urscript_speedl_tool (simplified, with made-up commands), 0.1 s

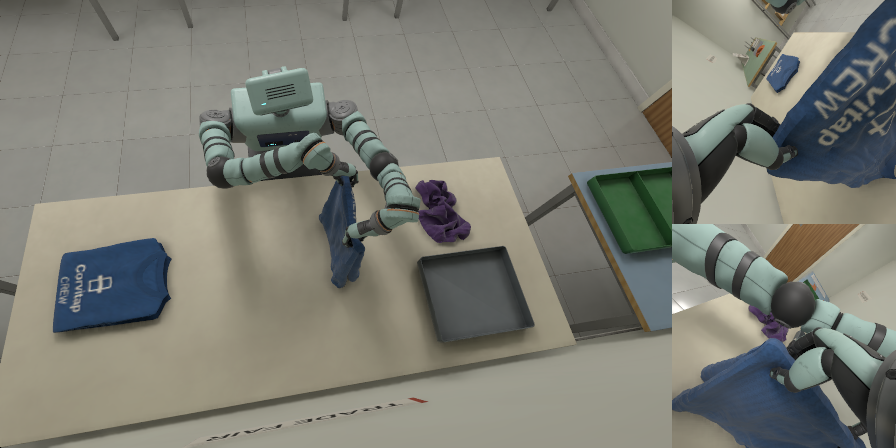R 82 890 521, 2 99 -10, 99 0 15, 2, tips 16 34 102, 19 50 105, 5 49 105. L 111 890 335, 1 100 -10, 99 0 16, 5, tips 13 -32 103, 17 -49 105, 4 -50 105. Base. Camera 1202, 6 92 40, 100 -6 0

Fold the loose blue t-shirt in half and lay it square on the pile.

right: speedl(in_tool([0.002, 0.002, -0.109, 0.03, -0.07, -0.04]), a=5)
right: rq_move(255)
right: set_thumb([0.000, 0.000, 0.000])
right: set_index([0.000, 0.000, 0.000])
right: set_middle([0.000, 0.000, 0.000])
left: speedl(in_tool([0.003, 0.004, -0.101, 0.00, 0.00, 0.00]), a=5)
left: rq_move(255)
left: set_thumb([0.000, 0.000, 0.000])
left: set_index([0.000, 0.000, 0.000])
left: set_middle([0.000, 0.000, 0.000])
set_base([0.000, 0.000, 0.00])
